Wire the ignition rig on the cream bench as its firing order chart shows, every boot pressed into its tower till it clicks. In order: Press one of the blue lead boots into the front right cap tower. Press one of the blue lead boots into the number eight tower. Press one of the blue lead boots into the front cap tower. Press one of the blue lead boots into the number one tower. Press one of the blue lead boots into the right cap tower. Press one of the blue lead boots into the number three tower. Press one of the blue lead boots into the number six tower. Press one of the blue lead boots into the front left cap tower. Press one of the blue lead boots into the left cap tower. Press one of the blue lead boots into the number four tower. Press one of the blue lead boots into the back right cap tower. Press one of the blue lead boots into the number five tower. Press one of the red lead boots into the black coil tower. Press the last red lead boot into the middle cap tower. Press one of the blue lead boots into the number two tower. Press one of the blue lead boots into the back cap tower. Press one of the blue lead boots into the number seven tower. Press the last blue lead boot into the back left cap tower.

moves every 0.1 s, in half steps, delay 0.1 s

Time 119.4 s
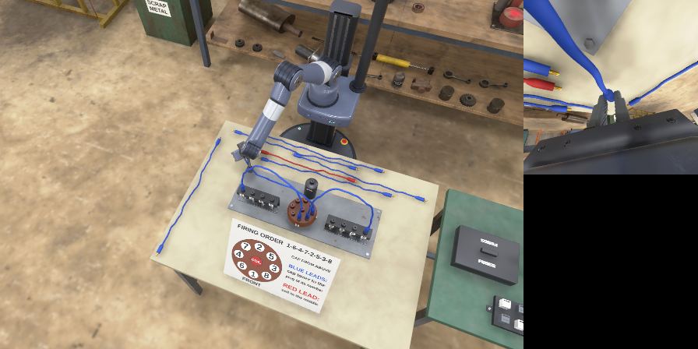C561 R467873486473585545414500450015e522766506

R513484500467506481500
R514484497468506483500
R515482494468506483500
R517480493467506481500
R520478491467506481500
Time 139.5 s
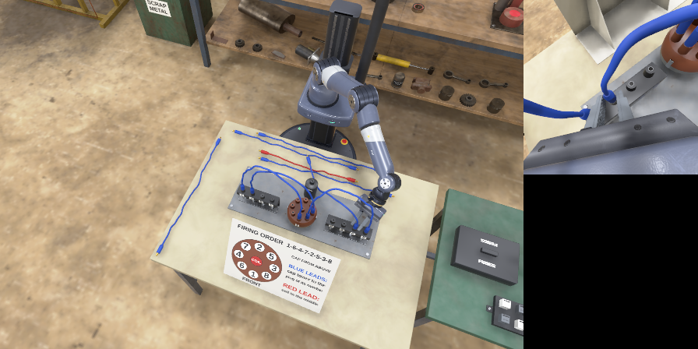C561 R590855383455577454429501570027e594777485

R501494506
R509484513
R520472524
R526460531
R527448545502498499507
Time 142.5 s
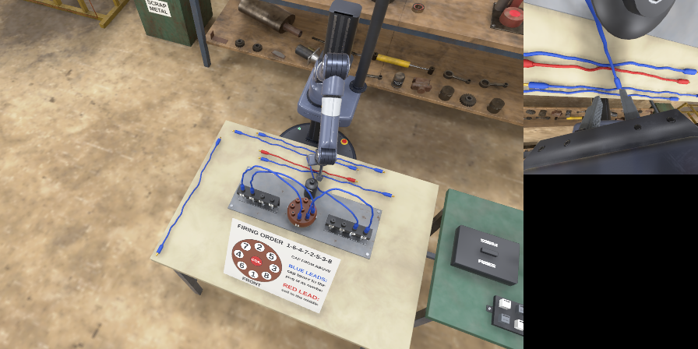C561 R555863466494589546401500486034e565752500

R495536507
hold
R499502503
hold
hold
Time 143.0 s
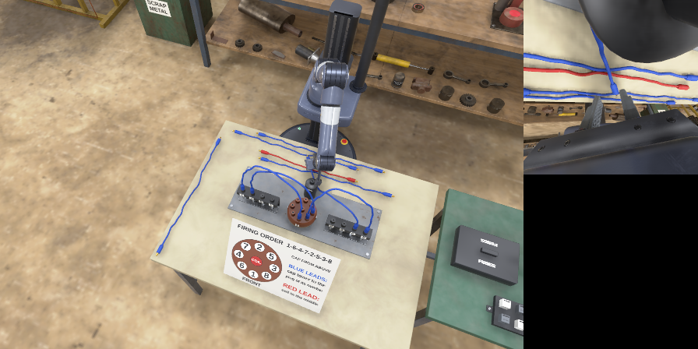C561 R554870468491586550402500482034e564757495

R491516530503500501500
R482532555507500501500
R482540562
R484540554504502500500
R489534538
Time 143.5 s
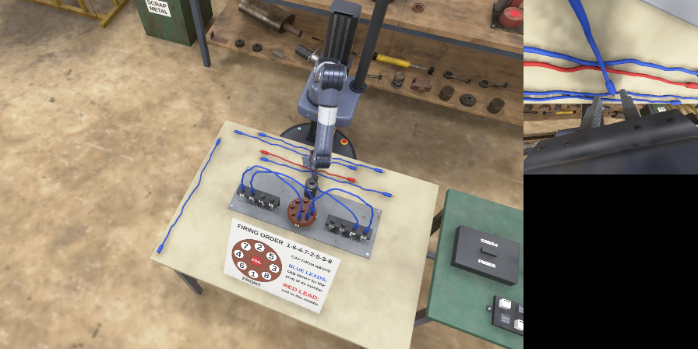C561 R551877478491584553402500482034e563758495

R494528522
R499518510
R499512503
R500506500
hold
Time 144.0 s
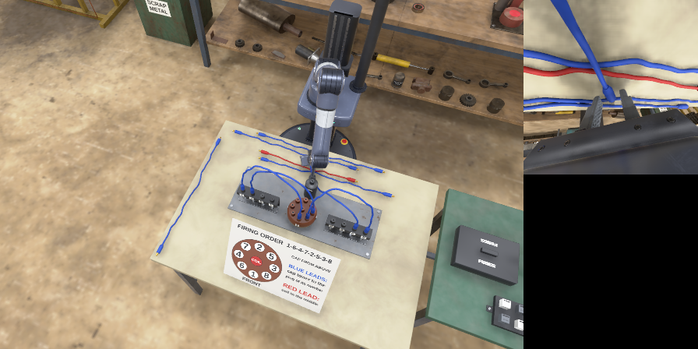C561 R550883482491584554401500483034e561761493

hold
R499504503
R498506501500500500466
R498504501
hold
R499500503
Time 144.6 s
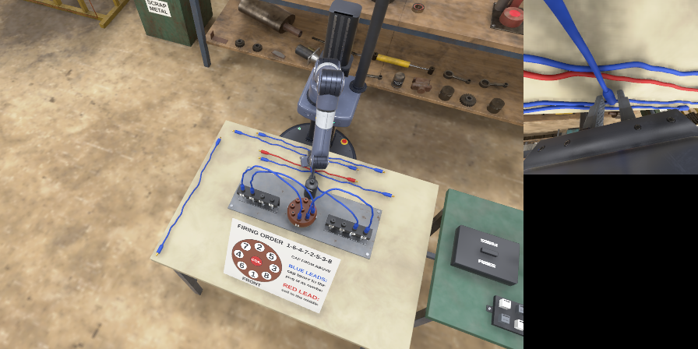C561 R550884482491584554401500483021e561762492

hold
hold
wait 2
R498480501
R497460499495498498500
R493446492485494497500
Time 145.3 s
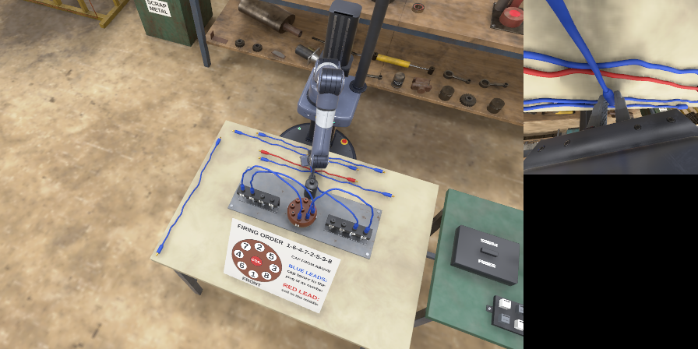C561 R550882482491584554402500483015e561761492

R488444486475492495500
R486452483469490494500
R485460481466488491500
R485466481467488490500
R484466479467490490500
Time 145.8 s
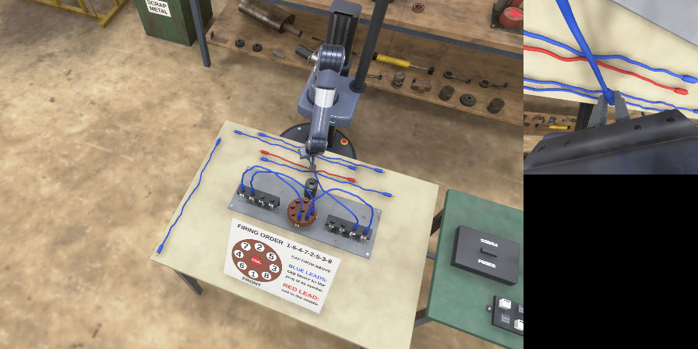C561 R546869477492595530403500474015e561747507

R484466479467490489500
R482466480467490489500
R481464478467490489500
R482462480467490489500
R482460480467492486500
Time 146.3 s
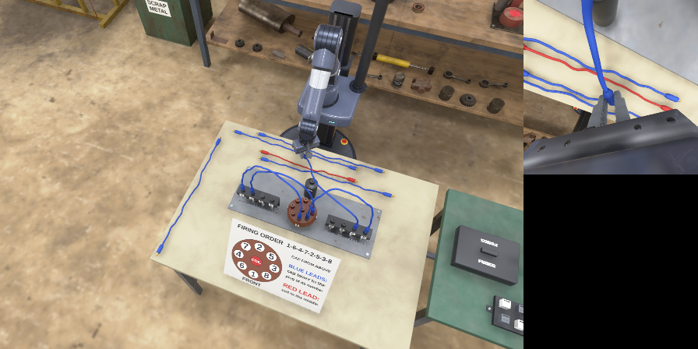C561 R542860471500600499406500465015e558737522

R480460479467492486500
R480460479467492486500
R480458476467492486500
R479460470469492485500
R478462460468490483500
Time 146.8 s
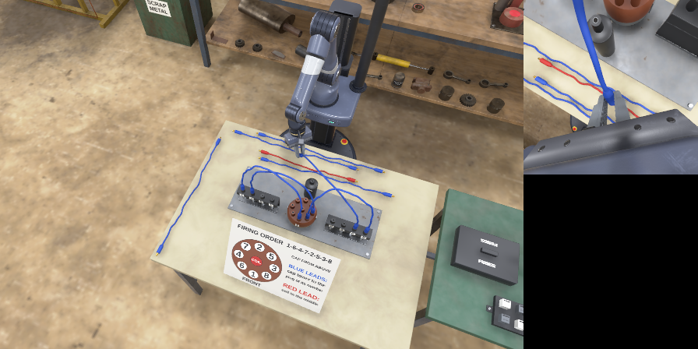C561 R537849465514594469409500458015e556733534

R478466439468490483500
R479472420472492486500
R483484407477494487500
R489496399484496491500
R493506395487496493500
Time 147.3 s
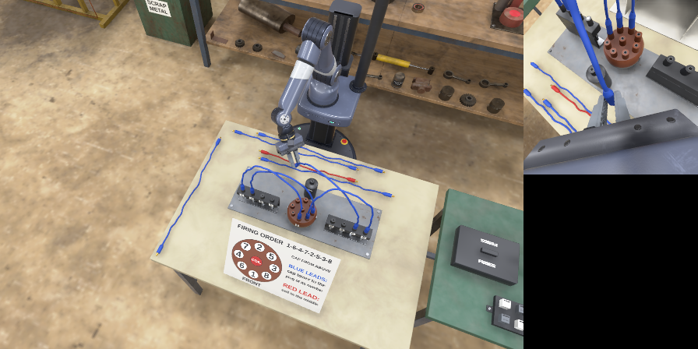C561 R531842445529581449413500451015e548736529

R497510397490496494500
R495510398488498495500
R493508399487500493500
R491502407480500488500
R487500418474502485500
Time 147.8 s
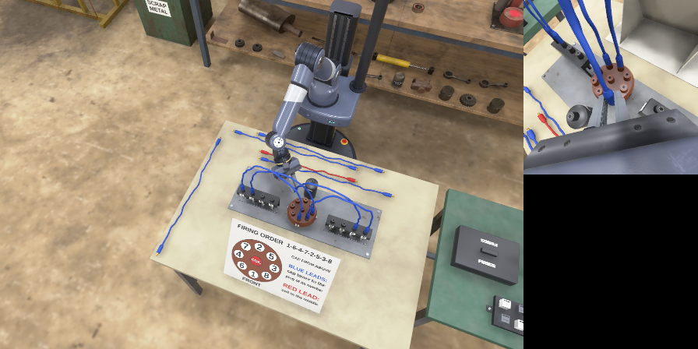C561 R528844415536571440414500448015e540752509

R488502431473502483500
R493508445475502484500
R500516462483502489500
R505520479491502496500
R505512493
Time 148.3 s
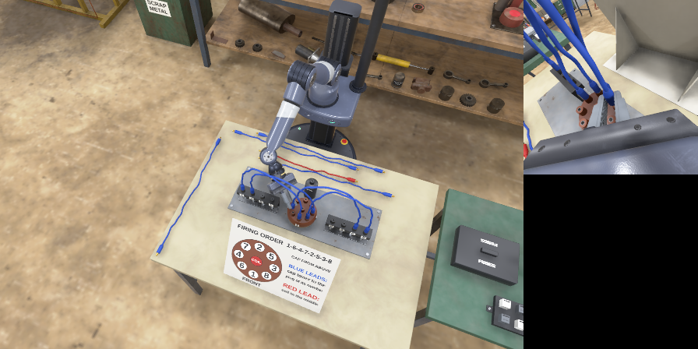C561 R527848401542555428414500450015e535762501

hold
hold
R502506499
R503516496
R504518498
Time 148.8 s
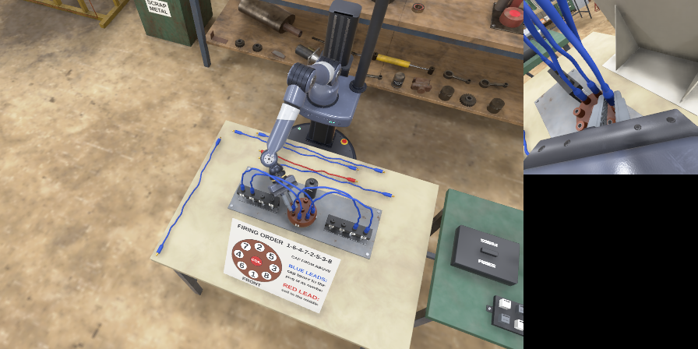C561 R527849400542555428414500450015e535763500

R501514502
R501510502
R499510503
hold
R501504502
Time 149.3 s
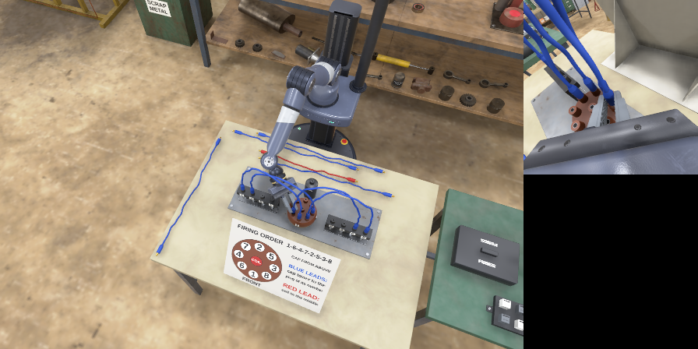C561 R527853400542554427414500450015e534765498

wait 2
R501514502
R501524502
R501526502
R501530502
R501526502
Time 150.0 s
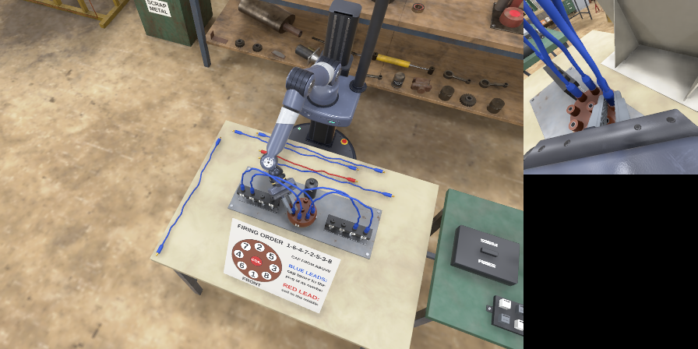C561 R527855400542553427414500450015e533767497

R501524502
R501516502
R501506502
R501500502
R501498502
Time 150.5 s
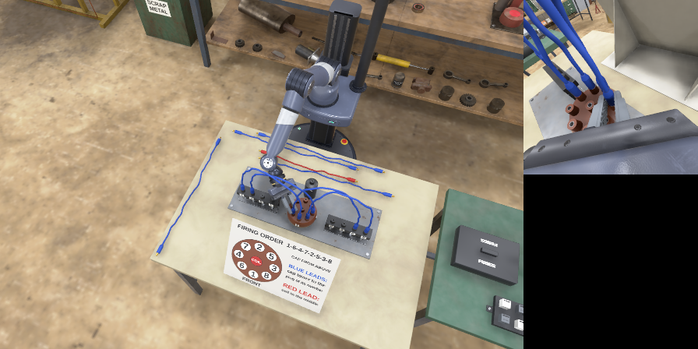C561 R527855400543553427414500450015e533767497

hold
hold
hold
R501498502500500500512
hold
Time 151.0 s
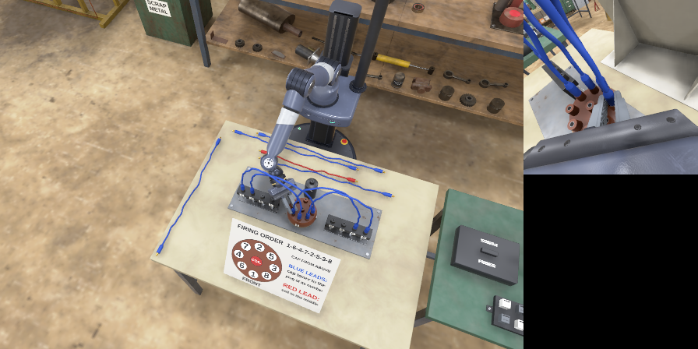C561 R527855400542554427414500450016e533767497

hold
hold
R498496505
R495488512
R489478522
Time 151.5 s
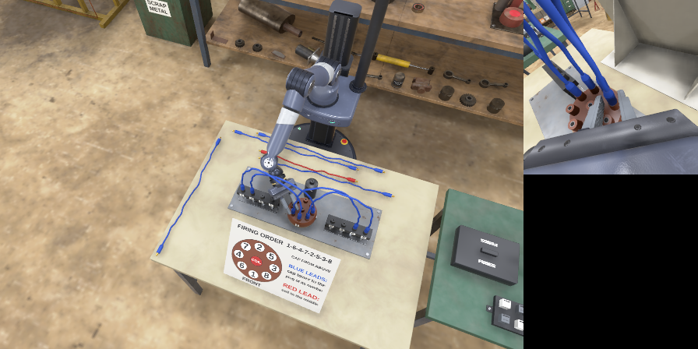C561 R527855401542554427414500450027e533767498

R483466532
R478456539501498502507
R473450551507496505500
R472450558514494508500
R479472557520490512500
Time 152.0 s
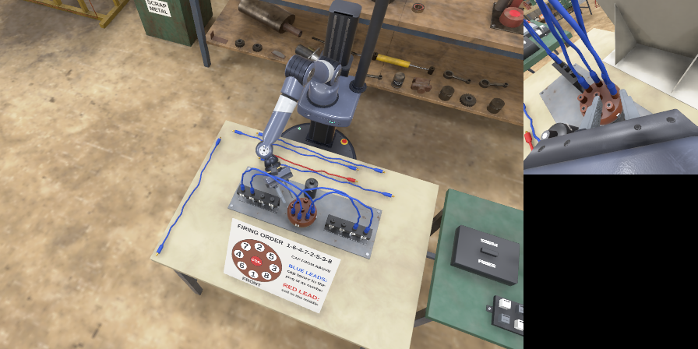C561 R522844411542558430414500448034e533758505

R487498552525488516500
R489514547528488519500
R491516546529486520500
R491518546528486521500
R493518545526486522500
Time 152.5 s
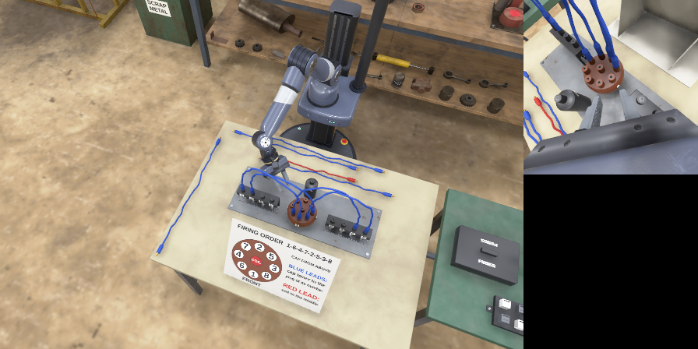C561 R518845424538579451421500439034e535752511

R493518545526488522500
R492518548526488522500
R490516549526486522500
R490516549525486525500
R490516549523488526500
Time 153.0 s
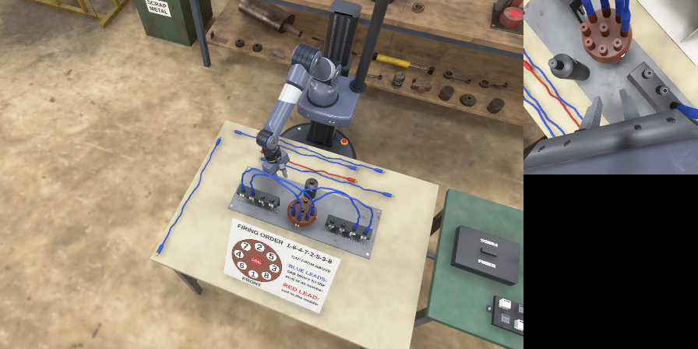C561 R515850437524594476429500430034e538750511

R488516550523488526500
R489516551523486526500
R490516549523486526500
R490516549521488527500
R490514549521488527500
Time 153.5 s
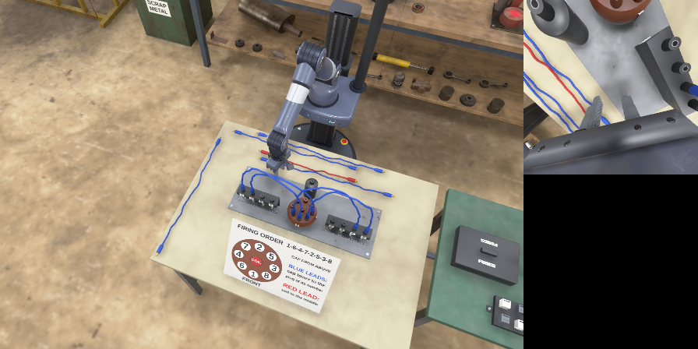C561 R513855449501600499438500422034e543748511

R490514549520488528500
R489514547520488528500
R491512546520488528500
R489510547518488529500
R490508544516488530500
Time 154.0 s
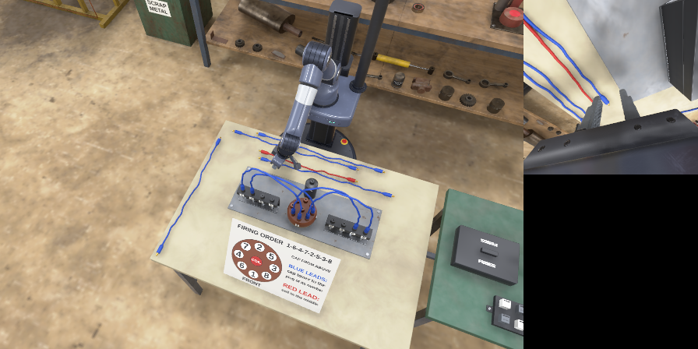C561 R510859462475595516447500416034e548747511

R492506543517488532500
R491502539516488530500
R491500539516486530500
R491502539516486530500
R492508536514488531500
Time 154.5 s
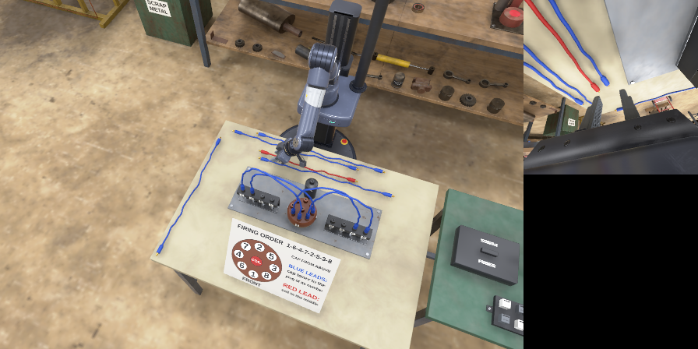C561 R508860473447581525457500410034e553747509

R493522533512488530500
R494538531510490527500
R496546522508494519500
R499542510503496510500
R500526504
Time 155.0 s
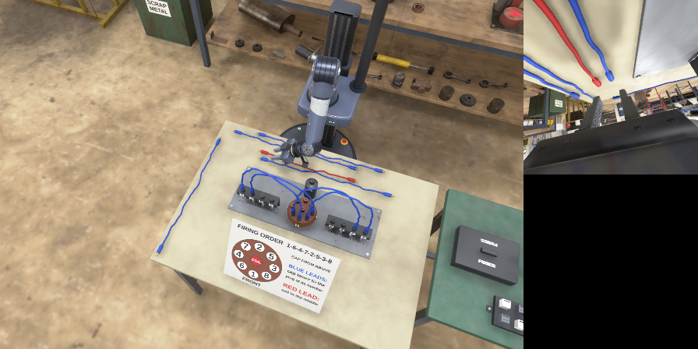C561 R506869479429565527465500406034e556754500

hold
hold
hold
R471516509
R442532515500498500500
R439542517
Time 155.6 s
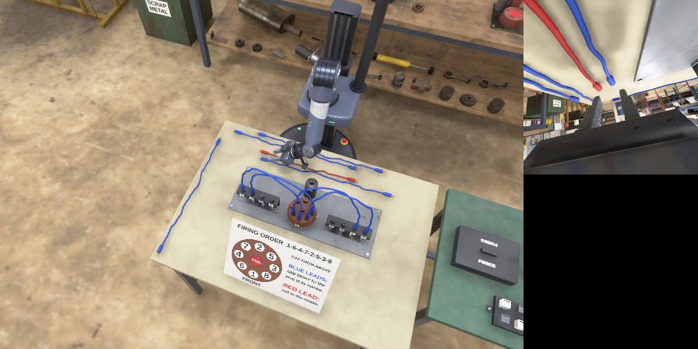C561 R504872480428564526466500406034e554757497

R457540512
R473536508
R485528506
R495518503
R498508501
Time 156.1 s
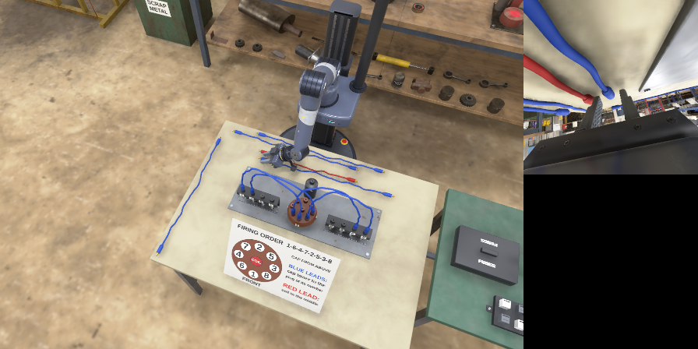C561 R493883483428564526466500406034e545765493

R501504502
hold
R501500502501500497466
hold
R499500503500500500500
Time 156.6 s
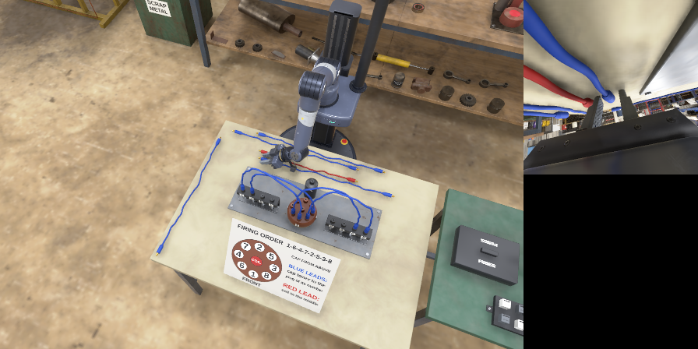C561 R493884483428565526466500406027e545766493

R500500504
hold
hold
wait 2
R500482500499500498500
R503462496499502494500
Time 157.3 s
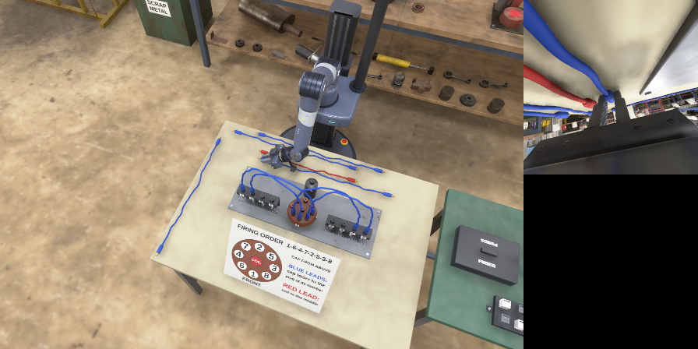C561 R493884483428564526466500406015e545766493

R508448485494504485500
R511448474491508475500
R514456467488510470500
R515468465487512468500
R517472461486512466500
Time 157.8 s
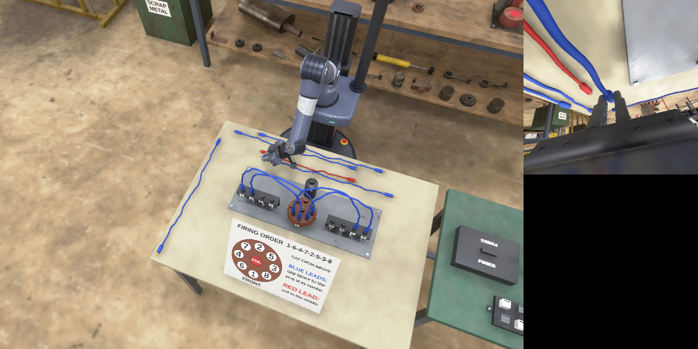C561 R496872477443579524461500408015e546755502

R517472461485512467500
R518472458483510468500
R519472456483510468500
R521472450483512468500
R522474447484514470500
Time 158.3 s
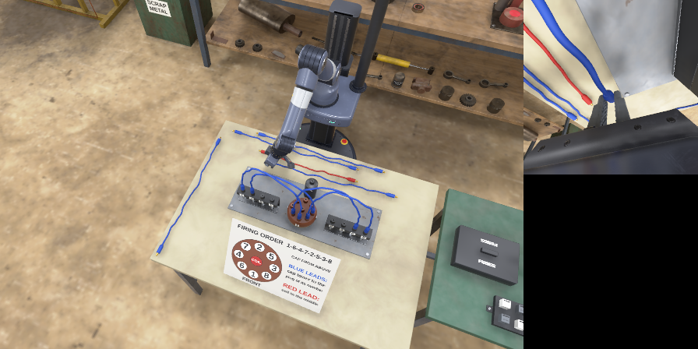C561 R501864465471594516452500413015e544749509

R525474441481514469500
R527474440481512469500
R527474437480512472500
R530476434480514472500
R534478434479514470500
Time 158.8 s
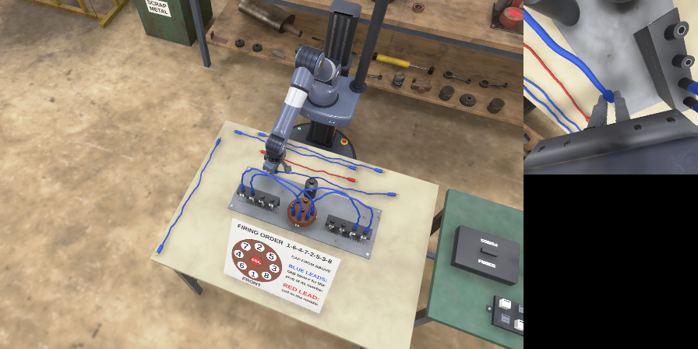C561 R508857448498600501441500419015e542750509

R535478431478514471500
R535478431477516474500
R537480430477516474500
R536480433477514474500
R532478437475514475500
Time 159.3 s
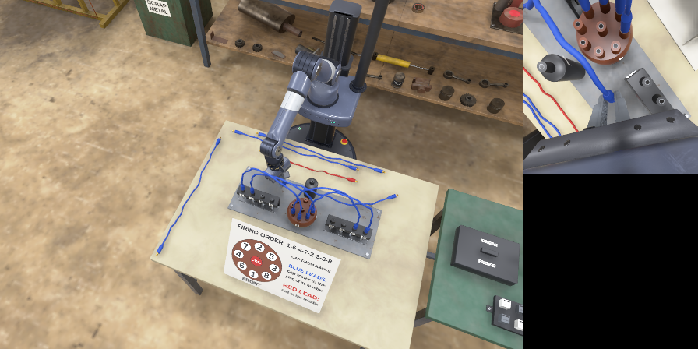C561 R517852429522595479431500428015e539754506

R530476443475514475500
R527476449476514477500
R526482452474514478500
R525490457475512479500
R518504470484508488500
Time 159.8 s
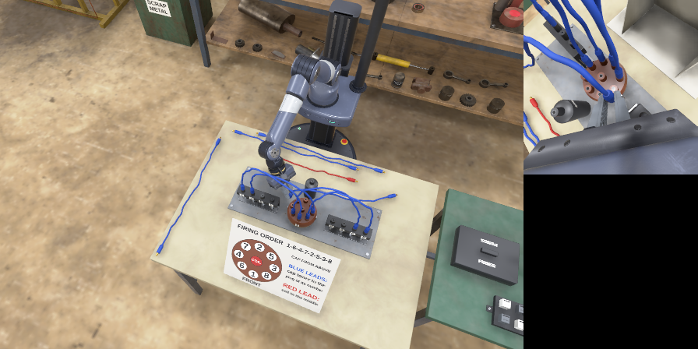C561 R525847413537581455423500437015e538756504

R513516482493504495500
R510514493
hold
hold
R499498503
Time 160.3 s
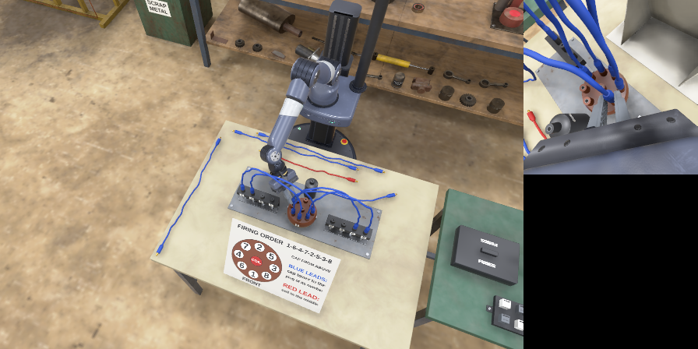C561 R527849409539577450421500439015e538759502

hold
hold
hold
hold
hold
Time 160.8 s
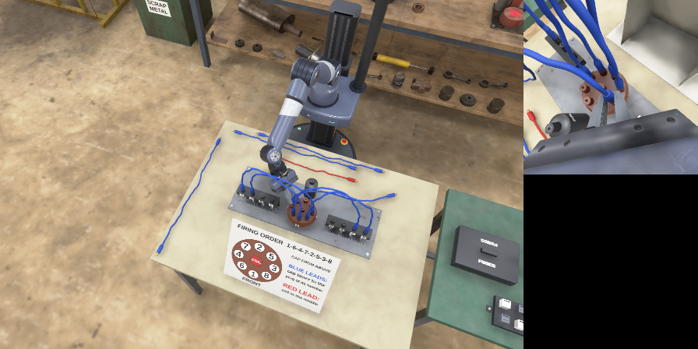C561 R527849409539577450421500439015e538759502

hold
hold
hold
hold
hold
R499506503
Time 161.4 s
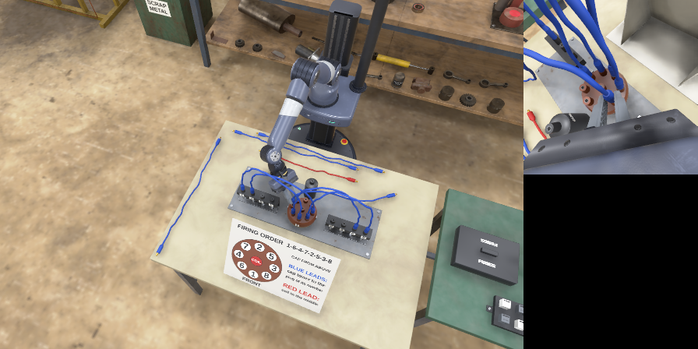C561 R527849409539577450421500439015e538759502

R501514502
R501516502
R501514502
R499512503
R499510503
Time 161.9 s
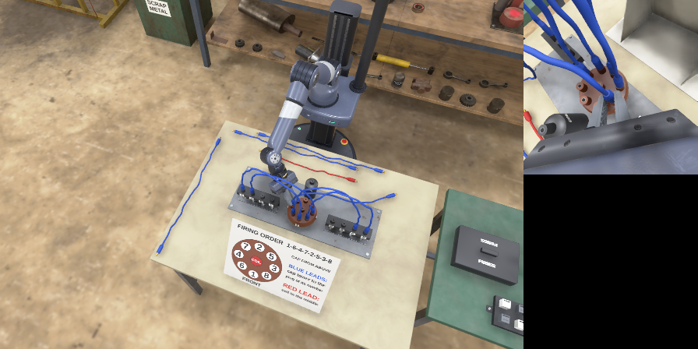C561 R527853409539577450421500439015e537760501

hold
hold
hold
hold
hold
